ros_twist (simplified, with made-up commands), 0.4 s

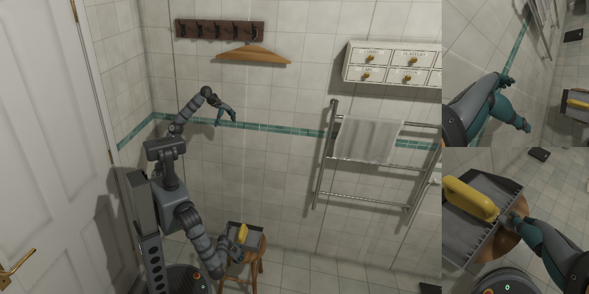R 340 -89 475, -7 46 -88, 75 -56 -35, 0, tips 65 95 79, 23 81 105, 5 84 111, -14 79 106, -32 68 91. L 465 186 1205, 0 0 -100, -100 0 0, 96, tips 15 12 123, 21 -106 124, 4 -106 125, -13 -107 122, -28 -104 102. Camera -278 -1067 1939, 42 74 -52, 87 -50 -1

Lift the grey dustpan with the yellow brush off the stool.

right_twist: {linear: {x: -0.002, y: 0.020, z: -0.003}, angular: {x: 0.00, y: 0.00, z: 0.00}}
right_gripper: {position: 0.000}
right_thumb: {thumb_x: 0.000, thumb_y: 0.000, thumb_z: 0.000}
right_index: {index_x: 0.000, index_y: 0.000, index_z: 0.000}
right_middle: {middle_x: 0.000, middle_y: 0.000, middle_z: 0.000}
right_ring: {ring_x: 0.000, ring_y: 0.000, ring_z: 0.000}
right_little: {little_x: 0.000, little_y: 0.000, little_z: 0.000}
left_twist: {linear: {x: 0.000, y: 0.000, z: 0.000}, angular: {x: 0.00, y: 0.00, z: 0.00}}
left_gripper: {position: 0.096}
left_thumb: {thumb_x: 0.000, thumb_y: 0.000, thumb_z: 0.000}
left_index: {index_x: 0.000, index_y: 0.000, index_z: 0.000}
left_middle: {middle_x: 0.000, middle_y: 0.000, middle_z: 0.000}
left_ring: {ring_x: 0.000, ring_y: 0.000, ring_z: 0.000}
left_little: {little_x: 0.000, little_y: 0.000, little_z: 0.000}
